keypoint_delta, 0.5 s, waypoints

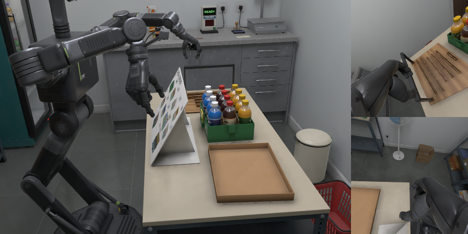R -73 397 939, 40 89 22, -33 36 -87, 47, tips 15 4 125, 15 89 125, 6 44 74, -10 40 66, -21 39 60. L 68 493 1810, 0 100 0, -100 0 -6, 40, tips 15 -19 124, 24 -74 126, 6 -74 125, -10 -41 66, -22 -39 59. Base. Camera 731, -2 43 90, 100 4 0

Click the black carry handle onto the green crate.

R500500500i500500500m500500500r500500499l500500500 L499500503500501499500501501t500500500i500501500m500500500r500500500l501500500 B500500498
